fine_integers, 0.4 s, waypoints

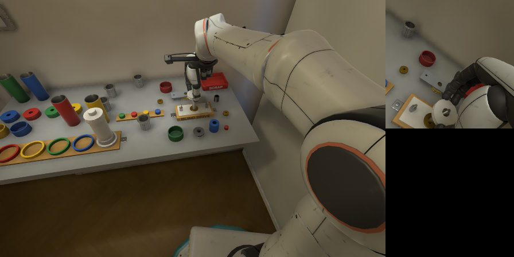R 610 218 114, 0 0 -100, 96 27 0, 48, tips 21 28 176, 34 97 178, 9 98 178, -14 61 80, -31 59 72. Base. Camera 19 165 556, 66 7 -74, 10 -100 0
60976,21809,11448,18906,25062,-21,4796,2090,2849,17648,3366,9707,17825,928,9842,17757,-1402,6109,7959,-3120,5920,7245,0,0,0

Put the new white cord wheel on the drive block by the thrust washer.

61059,21772,9963,18903,25052,-18,3337,2190,4006,17475,3286,9139,17716,916,9438,17634,-1419,6145,7928,-3067,5917,7250,14,-12,-2
